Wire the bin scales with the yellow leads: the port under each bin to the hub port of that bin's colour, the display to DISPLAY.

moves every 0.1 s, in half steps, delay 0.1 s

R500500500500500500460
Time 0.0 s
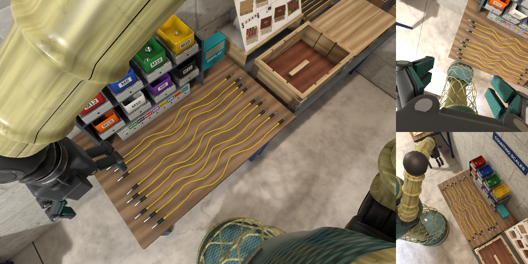C566 R448615273500600500570500572112e544492303

R498504501501498502460
R495512506501496504460
R490526514500490510460
R486540522500484514460
R481552528501480519460
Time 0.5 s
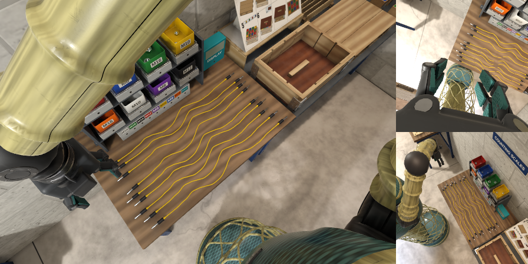C566 R447619276495600500565503576072e543493305

R476560535501476522460e487522534
R474566536500474524460e483526539
R473568539501474526478e482526533
R473568539501474526500e479524525
R472566537501474526500
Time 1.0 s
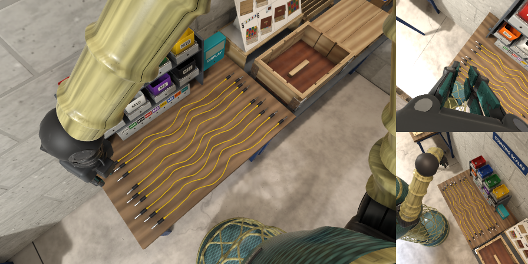C566 R440637285474597497544514588022e539499313

R472568537501474526500
R472568537501474526500
R475568537501472526500
R475566537501472526500
R475568537501474526500
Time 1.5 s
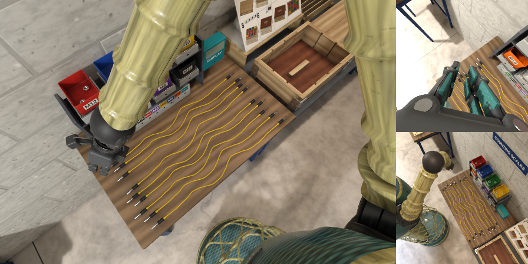C566 R433655296454588489516521596022e529506317

R472568537501474526500e408530440
R472566537501474526500e417546466
R473566539503474528500e432564504
R475568540503474528500e447578540
R473566541501474526500e460584558
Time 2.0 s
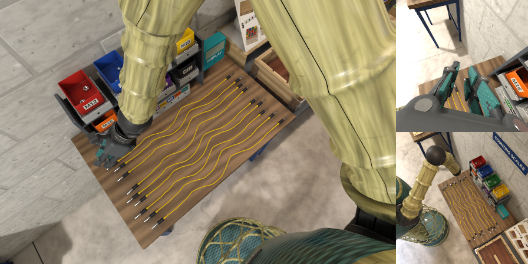C566 R425674306438575476486520597022e509518312

R473566539501474526500
R474568536501474526500
R474568536501474526500
R473568539501474526500
R476568539501476526500
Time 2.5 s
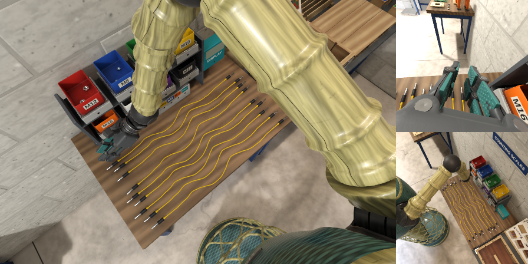C566 R418693316431559459458513590022e501544329

R477566536502476523500
R478568531501478522500
R481570526501482519500
R488574518501490512500
R493574510500494507500
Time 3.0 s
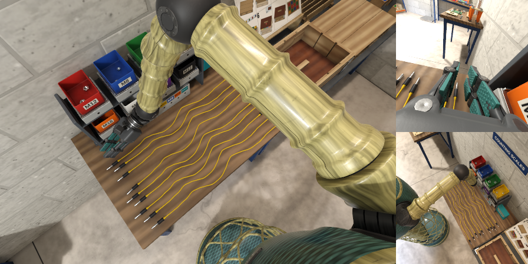C566 R413712325430546445439502579022e497572341

R495568503501498504500
R497560502
R500546500e497546507
R500530500e503528508
R500516500
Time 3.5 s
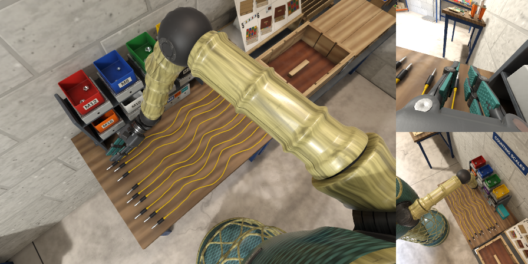C566 R412728326430544444437500578022e494591343

hold
hold
hold
R500500500
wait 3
R496506498
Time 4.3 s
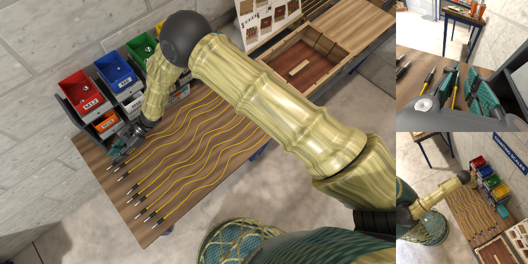C566 R412730326430545444438500578022e494593344

R494514495
R489524491
R486530490
R491530494
R498526497
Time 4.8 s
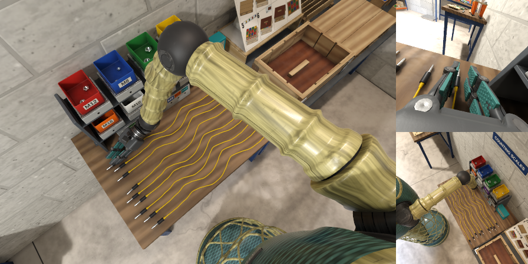C566 R409735324430545444437500578022e492598342

R500518500
R500512500
hold
hold
R499502498500500500478
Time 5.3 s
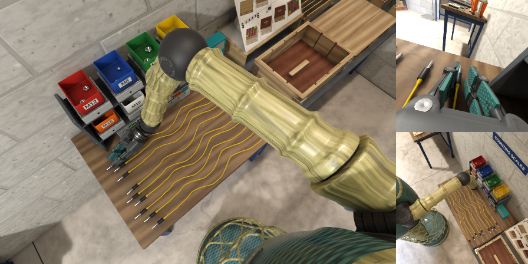C566 R409739325430545444438500578022e492602342

hold
hold
hold
hold
R500494497
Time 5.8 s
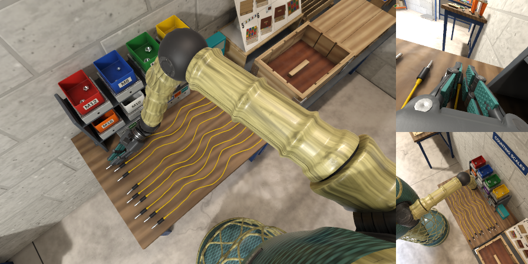C566 R409739325430544444438500578013e492602342

R502484499
R502472499500504500500
R504466499500510500500
R506464498500516500500
R509464499500522500500
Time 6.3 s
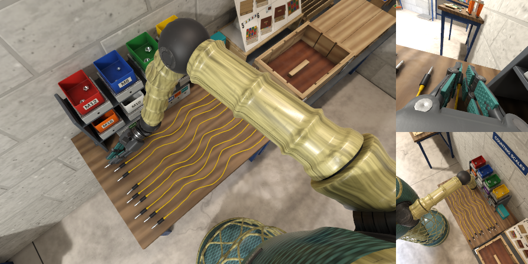C566 R410733324427544448442500581013e493596343

R511472495500530500500
R514476495500534500500
R515478494500536500500
R515478497500536500500
R515480494500536500500
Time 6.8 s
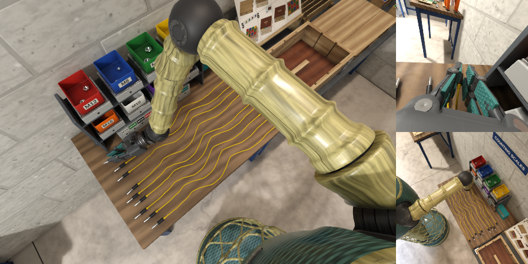C566 R413725323415545472469500595013e500587348

R515480494498536501500
R519484499500538500500
R523488505500538500500
R529490514500536500500
R536492519500536500500
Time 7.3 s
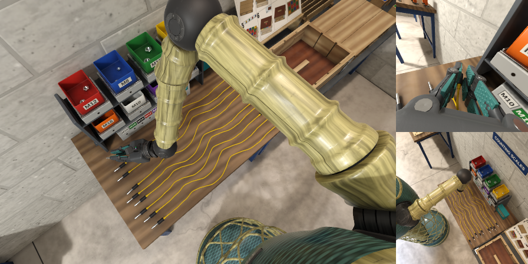C566 R419721323410544503503500600013e498582346

R539496524500538500500
R543500526500538500500
R544500527500538500500
R544500530500538500500e507512510
R545500529500536500500
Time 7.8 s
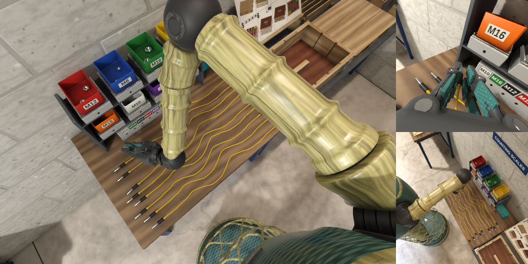C566 R430720330417545533537500593013e498581346

R546500531500536500500
R548502532500534500500
R552502539501530502500
R562504549501524502500
R569504559500518500500
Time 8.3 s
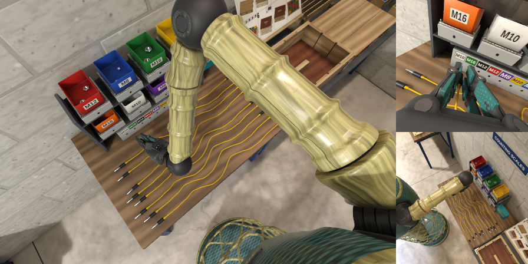C566 R444720339431545557563500577013e501584350

R572506567500512500500e548502540
R574506570500510500500e556502544
R577506573500508500500
R577506573500508500500
R578506572502508499500
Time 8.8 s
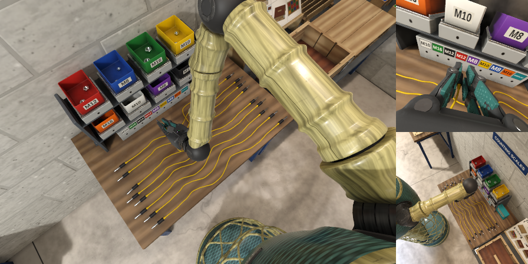C566 R465722358437545563571501570013e515584360

R577506570502508499500
R573506571500508500500
R568504572500508500500e559496531
R562500569e560494529
R554498565500504500500
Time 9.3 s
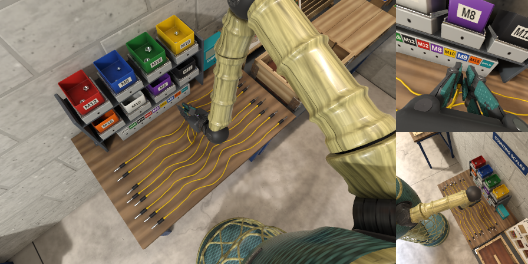C566 R486724378442545568576500565013e530583369

R545498556
R534498547
R523498533
R515498521
R507498510
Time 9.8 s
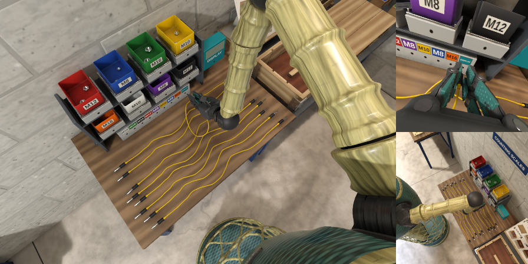C566 R496724391443545568577500564013e541581374

hold
hold
hold
hold
R497508502
